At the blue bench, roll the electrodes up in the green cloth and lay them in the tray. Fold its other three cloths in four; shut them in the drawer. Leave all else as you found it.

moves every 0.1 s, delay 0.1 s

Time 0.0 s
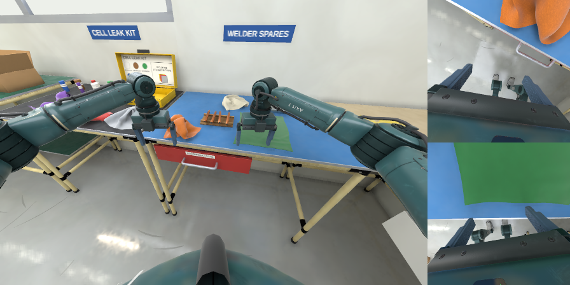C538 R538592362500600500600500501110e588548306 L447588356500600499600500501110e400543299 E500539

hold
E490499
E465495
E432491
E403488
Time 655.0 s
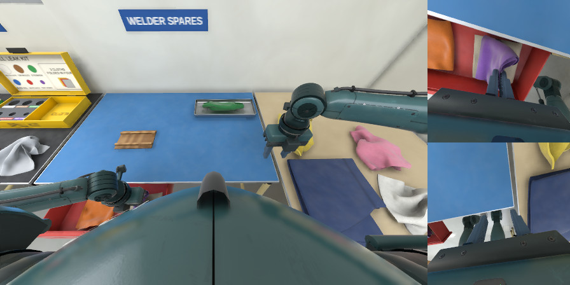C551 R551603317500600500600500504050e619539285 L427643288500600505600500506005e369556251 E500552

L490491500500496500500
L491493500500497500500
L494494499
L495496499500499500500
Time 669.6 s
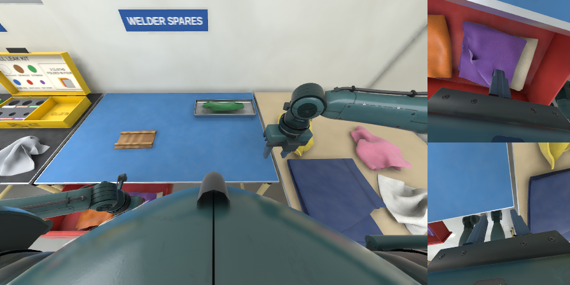C551 R551603317500600500600500504050e618539285 L425658285500600505600500501000e371561253 E500552

L503513497498500500500
L500510498499500500500
L498508499499500500500
L493504498498500500500
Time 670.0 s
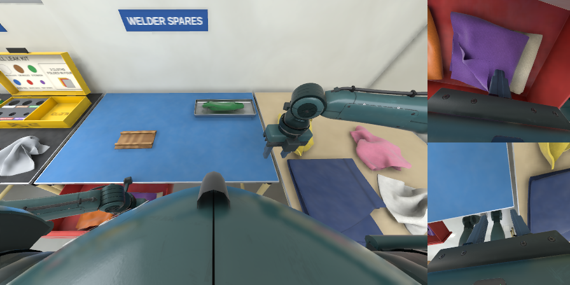C551 R551603317500600500600500504050e618539285 L425663284500600502600500501000e372564254 E500552

L488502496
L485500496499500500500
L486500495
L486500495
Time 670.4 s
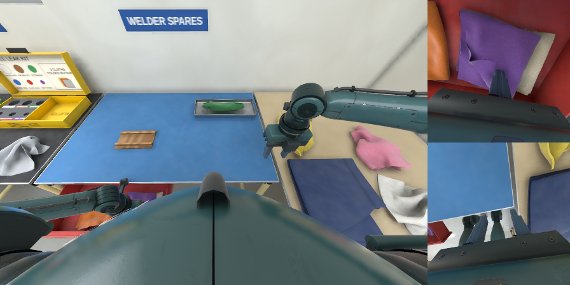C551 R551603317500600500600500504050e619539285 L420663283500600500600500501000e371562252 E500552

L487500494
L487499494
L487499494
L486500494
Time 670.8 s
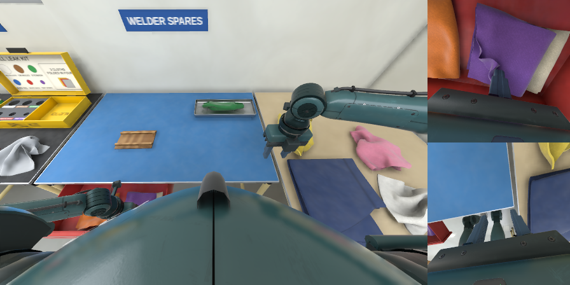C551 R551603317500600500600500504050e618539285 L415663280500600500600500501000e369558249 E500552

L487500493
L487500493
L487500494
L486500494
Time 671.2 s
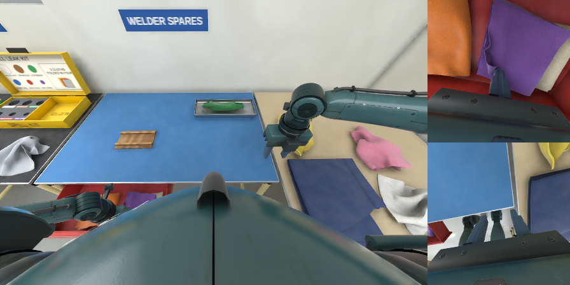C551 R551603317500600500600500504050e618539285 L409663277500600500600500501000e368554247 E500552

L486500494
L486500494
L487499495
L490496498
